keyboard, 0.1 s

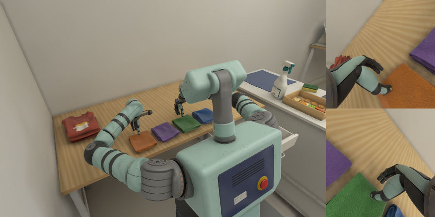R 80 693 986, 14 96 -25, -47 28 84, 34, tips 12 16 105, 18 62 105, 4 63 105. L -177 693 837, 11 98 -19, 47 -22 -85, 45, tips 13 -11 104, 18 -68 105, 3 -68 105. Base. Camera 1523, -2 55 84, 100 4 0

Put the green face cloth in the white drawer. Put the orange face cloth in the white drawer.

R> x1
